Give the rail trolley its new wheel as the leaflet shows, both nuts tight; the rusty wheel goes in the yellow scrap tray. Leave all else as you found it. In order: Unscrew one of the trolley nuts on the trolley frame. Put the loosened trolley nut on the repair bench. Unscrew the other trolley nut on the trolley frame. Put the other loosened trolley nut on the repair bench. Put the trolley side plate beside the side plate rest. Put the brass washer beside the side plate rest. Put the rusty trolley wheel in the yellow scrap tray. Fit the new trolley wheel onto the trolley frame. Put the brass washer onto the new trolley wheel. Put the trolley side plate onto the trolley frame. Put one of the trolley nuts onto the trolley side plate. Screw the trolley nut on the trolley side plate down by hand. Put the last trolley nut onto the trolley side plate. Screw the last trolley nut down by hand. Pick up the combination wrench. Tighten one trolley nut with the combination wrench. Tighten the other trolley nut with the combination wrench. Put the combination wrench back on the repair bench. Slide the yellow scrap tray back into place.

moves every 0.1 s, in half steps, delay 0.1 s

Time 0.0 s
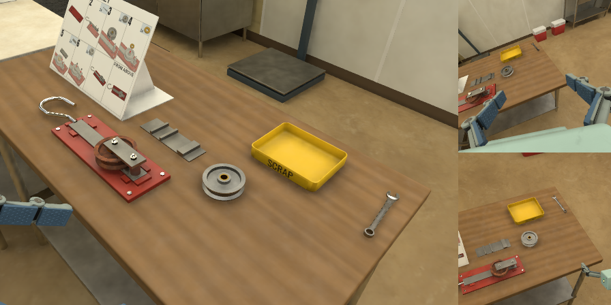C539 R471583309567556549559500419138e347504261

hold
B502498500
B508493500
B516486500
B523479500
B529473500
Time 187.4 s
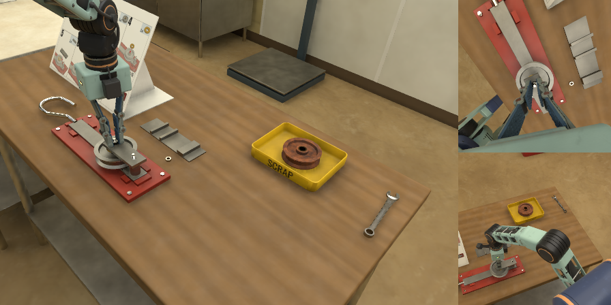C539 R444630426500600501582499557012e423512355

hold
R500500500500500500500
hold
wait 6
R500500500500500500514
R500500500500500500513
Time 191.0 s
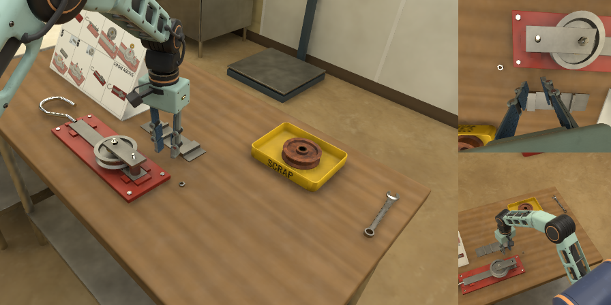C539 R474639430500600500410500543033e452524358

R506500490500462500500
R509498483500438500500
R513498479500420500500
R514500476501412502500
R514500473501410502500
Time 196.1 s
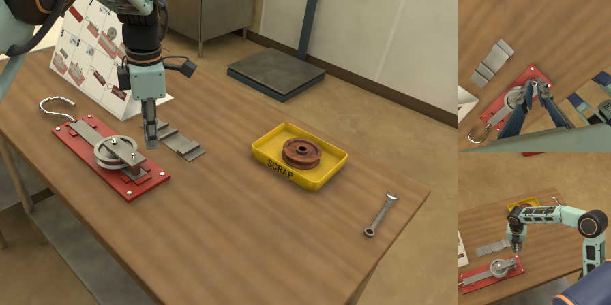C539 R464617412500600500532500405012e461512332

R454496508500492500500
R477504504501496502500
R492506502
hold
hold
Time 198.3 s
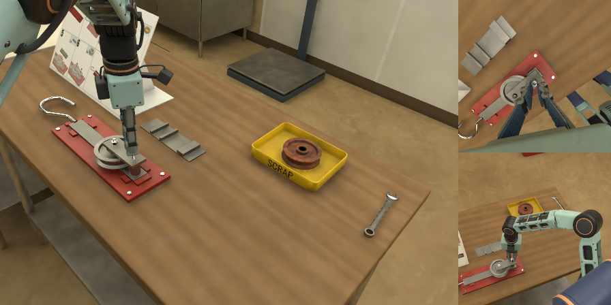C539 R457625412500600500536500407012e462514335

R497512499
R500512500
R500510500
R500508500
R500508500
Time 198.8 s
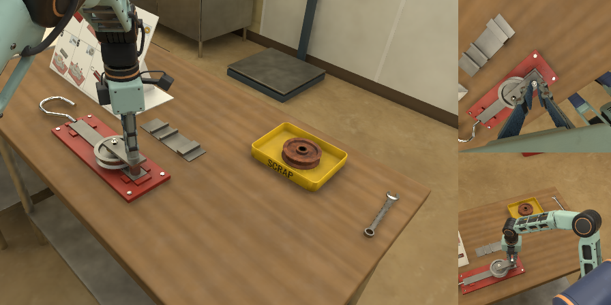C539 R457629412500600500536500407012e463515336

R500500500
hold
hold
hold
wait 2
R500500500500516500500
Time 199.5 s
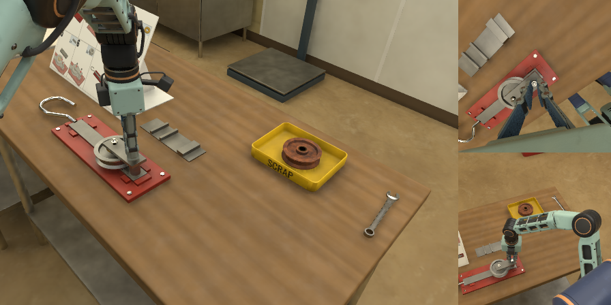C539 R457629412500600500536500407012e462515336

R500500500500536500500
R498502501499556498500
R498502501497572499500
R500502500498592501500
R499502498500606500500
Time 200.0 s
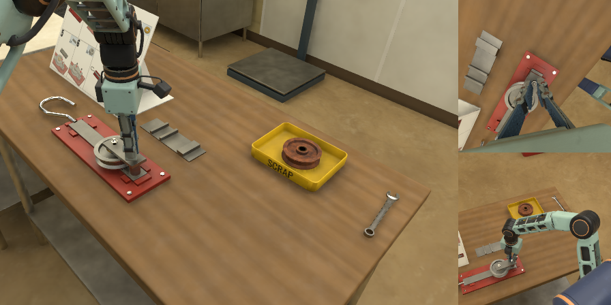C539 R457629413500600500496500400012e458513338

R499502498499612498500
R499502498497616499500
R499504498498616501500
R498504497498616501500
R498504497498614501500
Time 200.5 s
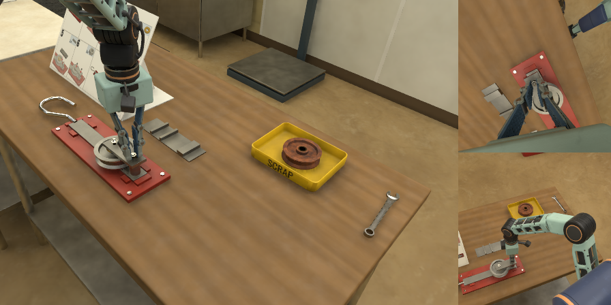C539 R458629413500600501406500466012e447509341

R496504498497614499500
R496504498497616499500
R495504496498616501500e480498509
R495504496498616501500
R495504496498616501500
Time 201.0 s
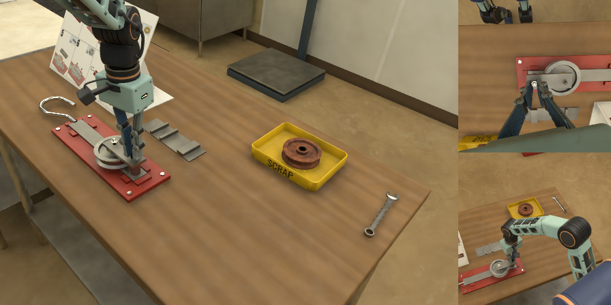C539 R458628413500600500427500568012e440508344

R495504496498616501500
R495506496498614501500
R494506497498614501500
R495506499497616499500
R495506499497616499500
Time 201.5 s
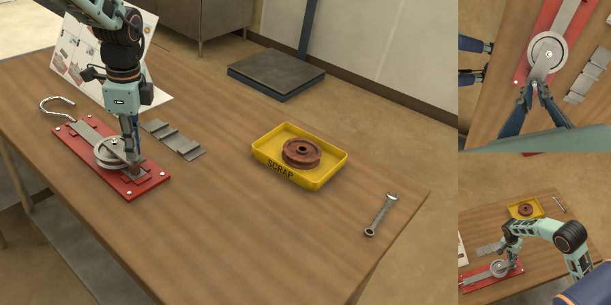C539 R458628413500600500528500596012e433507346

R495506499500614500500
R495506499500614500500
R495506499497606499500
R496506500497566499500
R497506499500524500500
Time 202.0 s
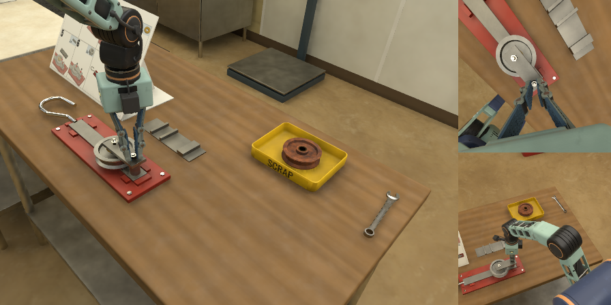C539 R458628412500600500597500526012e426508349

hold
hold
R500500500500500500500
hold
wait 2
R500500500500500500515
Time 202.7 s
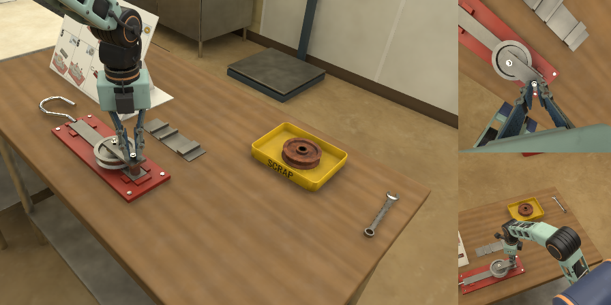C539 R458628412500600501598500521012e426507348

R500500500500500500510
hold
hold
R500500500500496500500
R498504501498458501500
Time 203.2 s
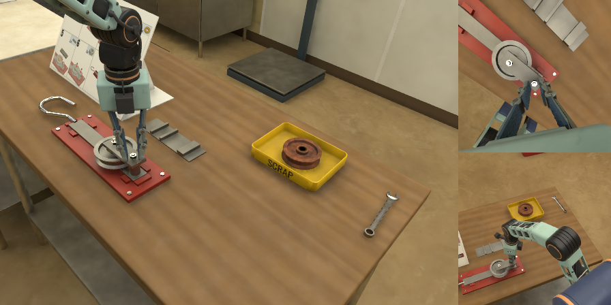C539 R458628412500600501598500521022e426507348

R497506502498414501500
R499504503501390502500
R500502500501386502500
R500500500501384502500
R500500500501384502500
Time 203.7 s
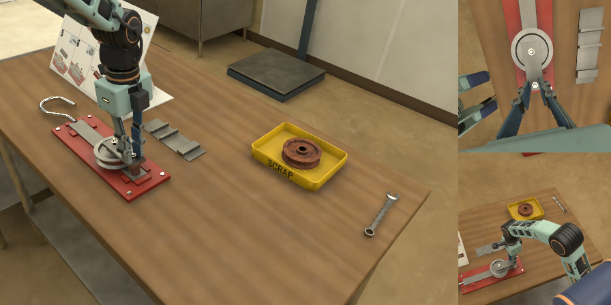C539 R458629413500600500547500588022e431508347

R500500500500388500500
R500500500500386500500
R500500500501386502500
R500500500501386502500
R500500500500386500500
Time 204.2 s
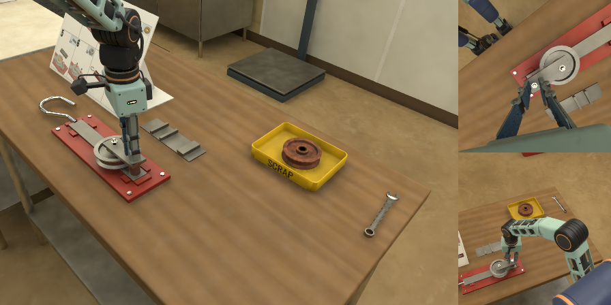C539 R458629413500600500435500576022e439508344

R500500500500386500500
R501500502501386502500
R500500500501386502500
R500498500500386500500
R500498500500386500500e535508489
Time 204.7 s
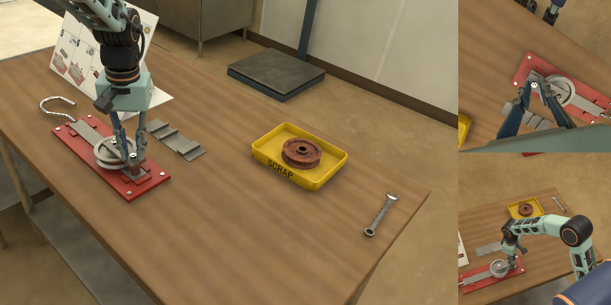C539 R458629413500600500401500488022e445509342

R501500502501386502500
R503500501501388502500
R500500500500386500500
R498500501502386499500
R500500500503388501500
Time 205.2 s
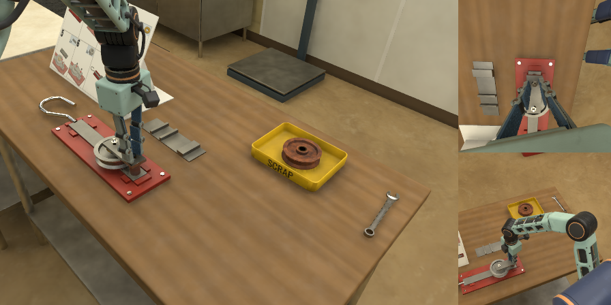C539 R458629413500600500475500403022e456512339

R500500500500386500500
R500500500500386500500
R500500500500390500478
R502500499500424500500
R500500500500470500500
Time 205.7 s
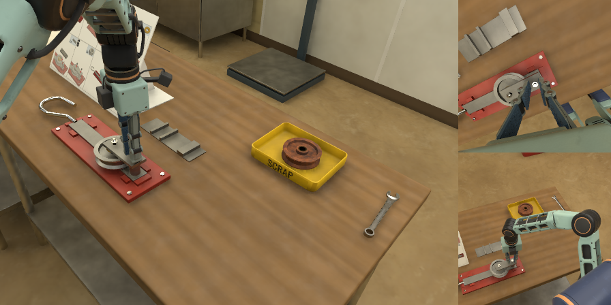C539 R458629413500600500563500422019e463516337

hold
R498500501
hold
R498500501500504500500
R498500501500540500500
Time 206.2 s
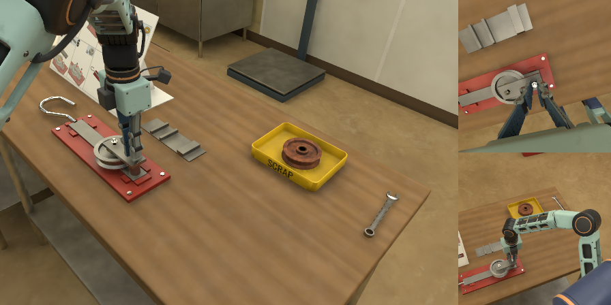C539 R458629412500600499567499426012e464517337

R498500501501584502500
R498502501500608500500
R498502501500612500500e468486509
R498502501500614500500
R498502501498616501500
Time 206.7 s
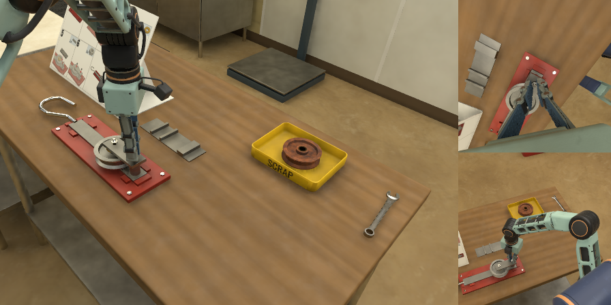C539 R458629412500600500489500401012e458513338

R497502502498616501500
R497502502499614498500
R497504502499614498500
R498504501500614500500
R498504501500614500500
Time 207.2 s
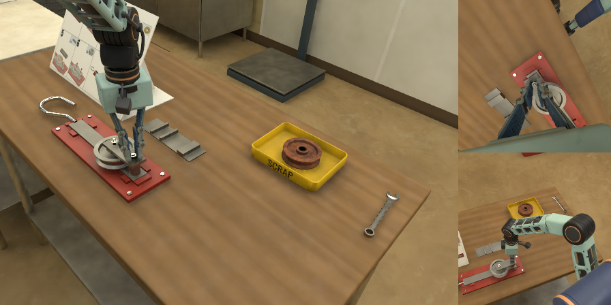C539 R458629412500600500403500475012e446509342

R498504501498614501500
R498504501498614501500
R498504501500614500500
R498504501499616498500
R498504501499614498500
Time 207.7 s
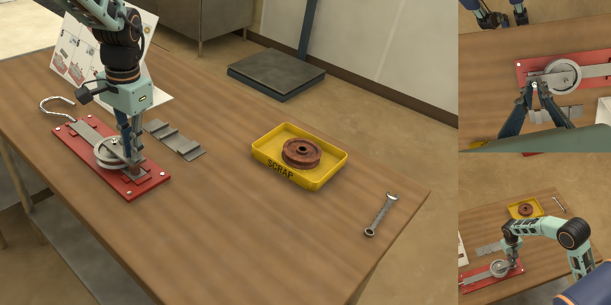C539 R458629413500600500433500574012e439508344

R498506501500616500500
R500506500500616500500e482500508
R499506498499614498500
R499506498499614498500
R499506498498614501500
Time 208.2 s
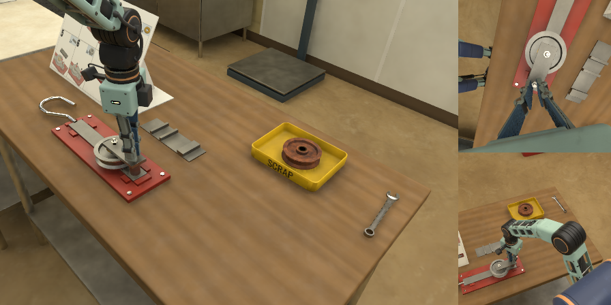C539 R458629413500600500535499594012e432508347

R499506498498614501500
R499506498497614499500
R499506498497612499500
R499506498499578498500
R499506498499530498500
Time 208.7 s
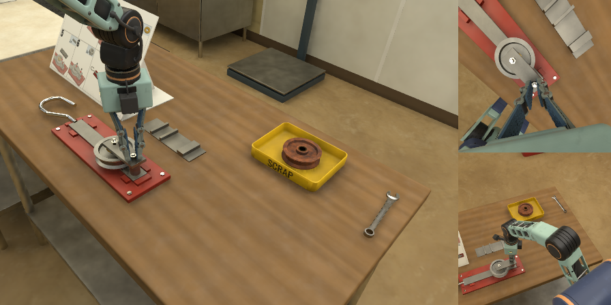C539 R458629413500600501597500524012e426508349

hold
R499506498498500501500
hold
R500500500500500500500
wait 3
R500500500500500500515
R500500500500500500510
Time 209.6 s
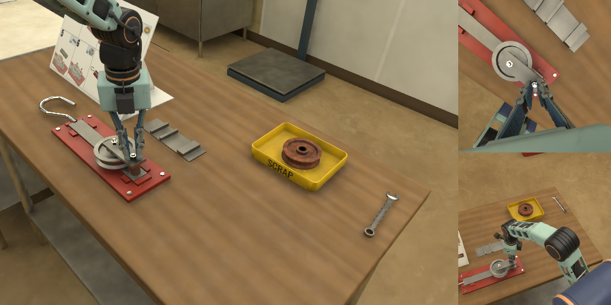C539 R458629413500600501598500521012e426508349

hold
hold
hold
R500502500498468501500
R499504498498422501500
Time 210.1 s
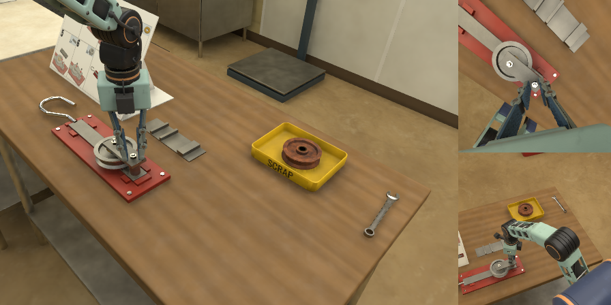C539 R458629413500600501598500521022e426508349

R499504498500394500500
R499502498501388502500
R500500500501386502500
R500500500501386502500
R500500500501386502500
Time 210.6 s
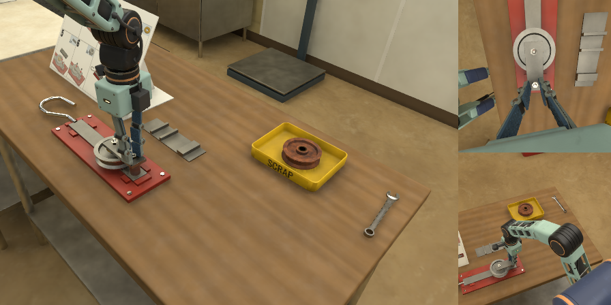C539 R458629413500600500541500591022e431508347

R500500500500386500500
R500500500500386500500
R498500501501386502500
R500500500501386502500
R500500500501386502500
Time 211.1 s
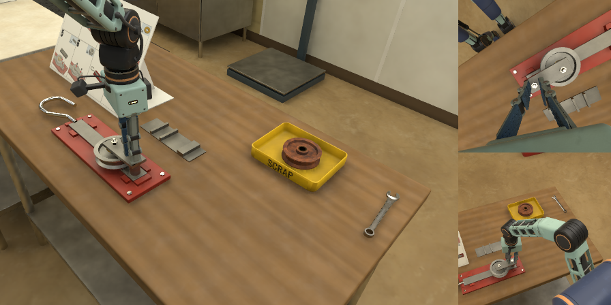C539 R458629413500600500430500571022e439508344

R500500500500386500500
R501500502500386500500
R500500500500386500500
R500498500501386502500
R500500500501386502500e537510488
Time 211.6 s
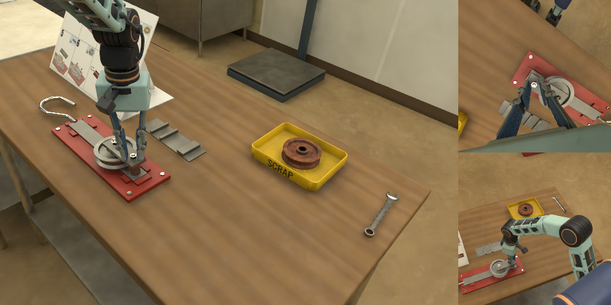C539 R458630413500600500402500481022e445509342

R501500502500388500500
R500500500500386500500
R500500500501386502500
R502500499501388502500
R501500502502386499500
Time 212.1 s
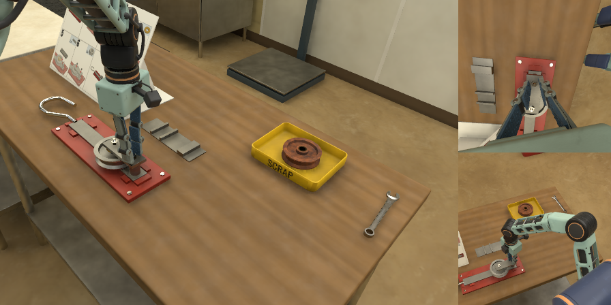C539 R458630413500600500482500402022e456513339

R500500500502386499500
R500500500500388500478
R500500500500416500500
R500500500500464500500
hold
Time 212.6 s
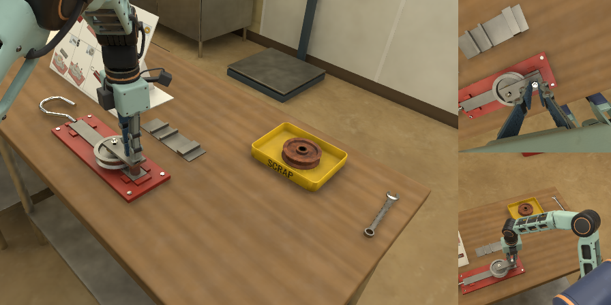C539 R458630412500600500565499424012e463516337

R498498501501500502500
hold
hold
R498500501500530500500
R498500501500578500500
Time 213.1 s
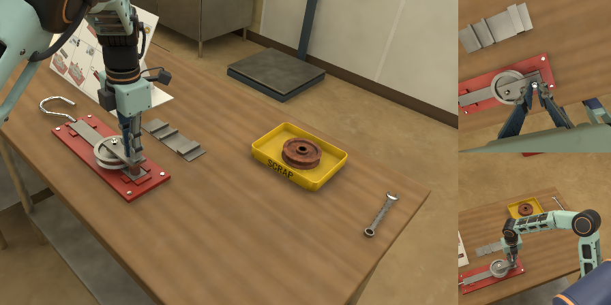C539 R458630412500600500566500425012e463516337

R498500501500606500500e470484508
R498500501500612500500
R498500501500614500500
R497500502498616501500
R497502502498614501500
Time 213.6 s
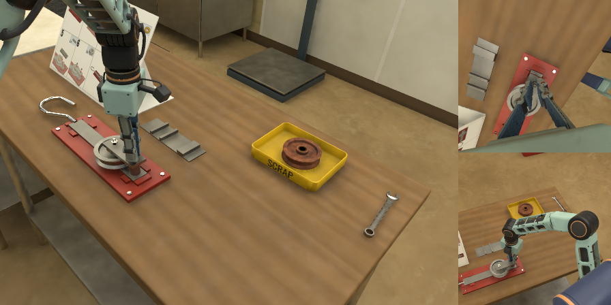C539 R458630412500600500472500404012e454512340

R497502502500614500500
R497502502499614498500
R497502502499614498500
R498502501500616500500
R498502501500616500500
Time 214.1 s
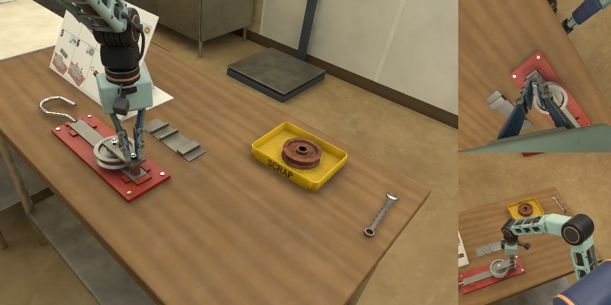C539 R458629412500600500402500481012e445509342

R498502501500614500500
R498504501500612500500
R498504501500612500500
R498504501499614498500
R498504501497614499500
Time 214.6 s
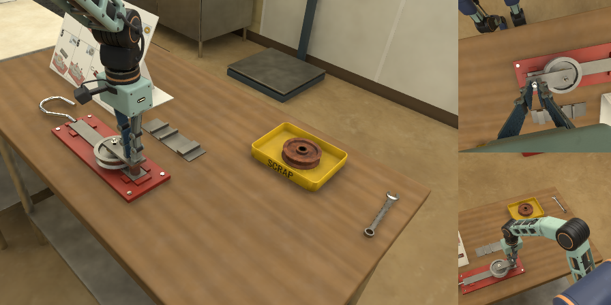C539 R458629413500600500438500578012e437508345

R498504501498614501500e482500508
R499504498500614500500
R499504498499614498500
R499504498499616498500
R499504498497614499500
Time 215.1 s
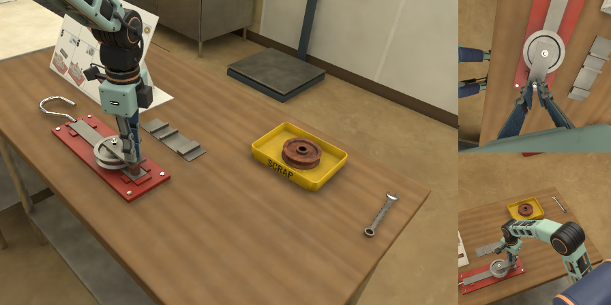C539 R458629413500600500531500595012e432508347

R499504498497614499500
R499504498499614498500
R499504498499582498500
R499504498498536501500
hold
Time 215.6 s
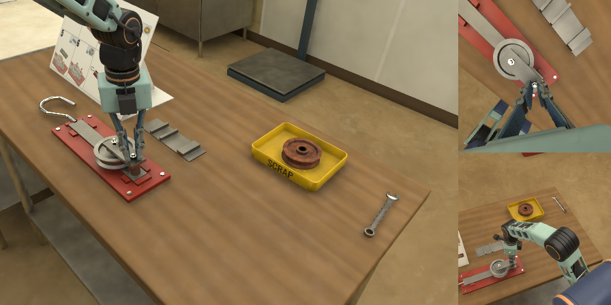C539 R458629413500600500597500523012e425508350

hold
R498504497500500500514
R498504497500500500510
R499504498
hold
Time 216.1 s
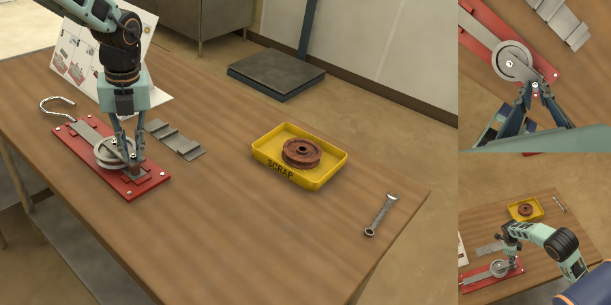C539 R457629413500600500598500521021e425508350

R502502499500488500500
R500502500500446500500
R500502500498404501500
R501502502499388503500
R501502502501386502500
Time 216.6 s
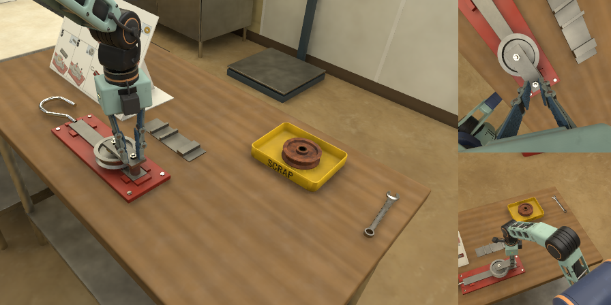C539 R458629413500600500576500565022e429508348

R500502500501386502500
R499502498501386502500
R500502500501386502500
R498502501500384500500
R501502502500386500500e533504490
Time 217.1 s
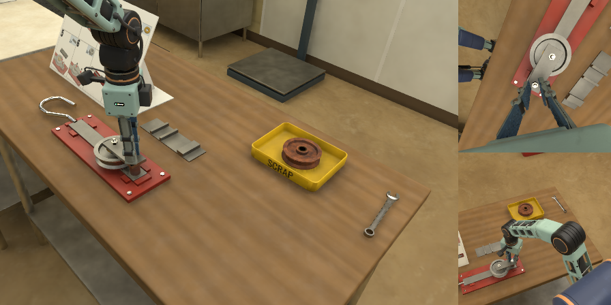C539 R457630412500600500488500599022e434508346

R501502502501386502500
R502502499501386502500
R500502500500386500500
R500502500500386500500
R501500502501386502500
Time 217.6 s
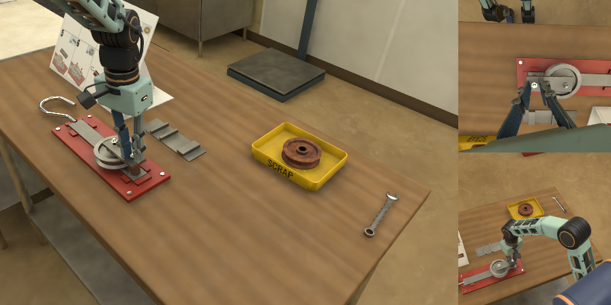C539 R457630412500600500406500535022e442509343

R501500502501386502500
R501500502500386500500
R500500500500386500500
R500500500500388500500
R500500500500386500500
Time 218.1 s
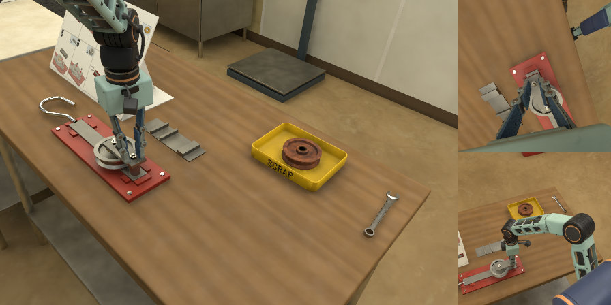C539 R458630413500600500434500425022e452511340

R501500502501386502500
R501500502501386502500
R500500500502388499500
R500498500502386499500
R500500500500398500478e541520490
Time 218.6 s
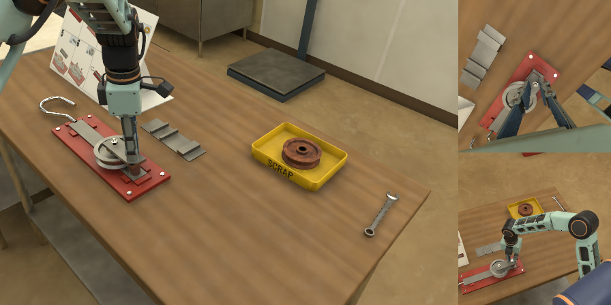C539 R457630413500600500536500407022e461515337

R501500502500440500500
hold
R498500501501498502500
hold
hold
